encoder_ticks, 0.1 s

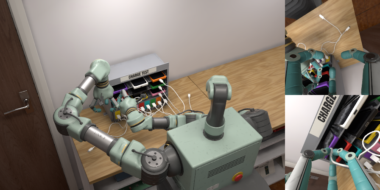R joints 52 -9 -71 89 1 -112 -74, 611 114 204, 99 -9 -10, -10 0 -99, 1, tips 0 -13 145, 4 4 146, -5 4 145. L joints 99 39 -87 91 139 -122 9, 532 228 222, 0 0 -100, -8 100 0, 48, tips 0 32 133, 28 -16 132, -28 -16 133. Torso joints 392. Base. Camera -543 495 1253, 69 -30 -66, -42 -91 -3
2638,1946,1237,3066,2063,777,1209,1,0,-13,145,4,4,146,-5,4,145,3173,2496,1060,3084,3629,660,2152,48,0,32,133,28,-16,132,-28,-16,133,392,0,0,2048

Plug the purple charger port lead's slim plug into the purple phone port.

2662,1952,1237,3025,2068,818,1212,49,0,21,120,-35,-21,99,33,-19,100,3169,2491,1061,3072,3627,658,2146,48,0,32,133,28,-16,132,-28,-16,133,392,0,0,2048
